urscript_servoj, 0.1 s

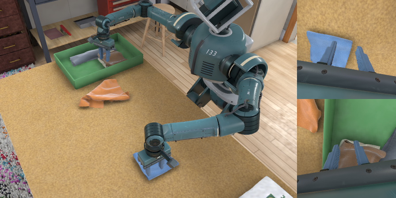R joints 84 83 -80 100 -88 88 -10, 420 -450 89, 10 7 -99, 46 -89 -2, 34. L joints 106 42 -113 72 -74 84 117, 553 304 91, -3 0 -100, 100 0 -3, 46. Torso joints 280. Base. Camera 871 787 999, -37 -62 -69, -86 51 1
servoj([1.4660, 1.4482, -1.3902, 1.7487, -1.5279, 1.5326, -0.1819]) # right
rq_move(176) # right
servoj([1.8486, 0.7335, -1.9691, 1.2637, -1.2927, 1.4681, 2.0394]) # left
rq_move(148) # left
set_torso([0.280])
set_base([0.000, 0.000, 0.0000])

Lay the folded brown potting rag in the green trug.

servoj([1.4446, 1.4821, -1.3922, 1.7954, -1.5439, 1.4729, -0.0222]) # right
set_base([0.000, 0.000, 0.0003])
